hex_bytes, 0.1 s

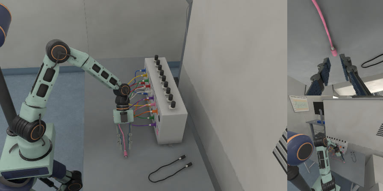R -39 1055 869, 9 83 -55, 99 0 16, 29. Base. Camera 1972, 3 64 77, 100 -5 0

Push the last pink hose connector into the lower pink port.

81E80684A8077F07FFCAF800800800
